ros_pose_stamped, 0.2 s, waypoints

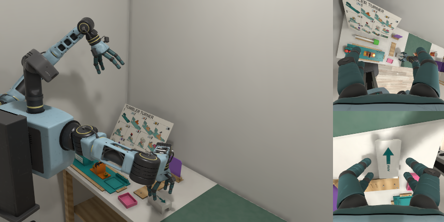R 332 -444 855, 0 0 -100, -90 43 0, 72, tips 19 -44 131, 19 44 131, -19 44 131, -19 -44 131. L 455 -69 1367, 35 -35 -87, -7 -93 36, 112, tips 19 66 131, 19 -66 131, -19 -66 131, -19 66 131. Base. Camera -724 -929 1697, 85 39 -35, 44 -90 7
right_pose: {position: {x: 0.3321, y: -0.4439, z: 0.8552}, orientation: {x: 0.536, y: -0.844, z: -0.002, w: 0.001}}
right_gripper: {position: 0.0718}
right_thumb: {thumb_x: 0.0186, thumb_y: -0.0440, thumb_z: 0.1314}
right_index: {index_x: 0.0186, index_y: 0.0440, index_z: 0.1309}
right_middle: {middle_x: -0.0186, middle_y: 0.0443, middle_z: 0.1314}
right_ring: {ring_x: -0.0186, ring_y: -0.0443, ring_z: 0.1313}
left_pose: {position: {x: 0.4547, y: -0.0686, z: 1.3674}, orientation: {x: 0.966, y: 0.000, z: 0.182, w: 0.184}}
left_gripper: {position: 0.1117}
left_thumb: {thumb_x: 0.0186, thumb_y: 0.0661, thumb_z: 0.1310}
left_index: {index_x: 0.0186, index_y: -0.0661, index_z: 0.1310}
left_middle: {middle_x: -0.0186, middle_y: -0.0661, middle_z: 0.1310}
left_ring: {ring_x: -0.0186, ring_y: 0.0661, ring_z: 0.1310}
base: {forward: 0.0000, left: 0.0000, turn_left: 0.000}

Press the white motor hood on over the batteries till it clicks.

right_pose: {position: {x: 0.3317, y: -0.4437, z: 0.8551}, orientation: {x: 0.535, y: -0.845, z: -0.002, w: 0.001}}
right_gripper: {position: 0.0723}
right_thumb: {thumb_x: 0.0186, thumb_y: -0.0442, thumb_z: 0.1314}
right_index: {index_x: 0.0186, index_y: 0.0443, index_z: 0.1309}
right_middle: {middle_x: -0.0186, middle_y: 0.0444, middle_z: 0.1313}
right_ring: {ring_x: -0.0186, ring_y: -0.0450, ring_z: 0.1310}
left_pose: {position: {x: 0.4545, y: -0.0686, z: 1.3675}, orientation: {x: 0.966, y: 0.000, z: 0.182, w: 0.184}}
base: {forward: 0.0001, left: 0.0001, turn_left: 0.001}
